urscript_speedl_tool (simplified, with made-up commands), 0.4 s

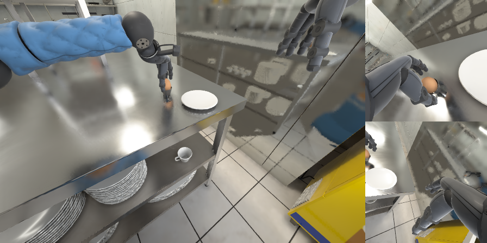R 241 66 289, 0 100 0, 20 0 98, 96, tips 17 -13 122, 29 106 124, 6 107 125, -18 107 121. L -69 208 489, 2 99 14, -14 14 -98, 74, tips 17 -1 123, 28 -92 125, 6 -92 125, -17 -92 121. Camera 633, 0 65 76, 100 0 0

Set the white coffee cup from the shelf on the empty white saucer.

right: speedl(in_tool([0.000, 0.000, 0.000, 0.00, 0.00, 0.00]), a=5)
right: rq_move(0)
right: set_thumb([0.000, 0.000, 0.000])
right: set_index([0.000, 0.000, 0.000])
right: set_middle([0.000, 0.000, 0.000])
right: set_ring([0.000, 0.000, 0.000])
left: speedl(in_tool([-0.031, 0.006, -0.119, 0.00, 0.00, 0.00]), a=5)
left: rq_move(58)
left: set_thumb([0.000, 0.000, 0.000])
left: set_index([0.000, 0.000, 0.000])
left: set_middle([0.000, 0.000, 0.000])
left: set_ring([0.000, 0.000, 0.000])
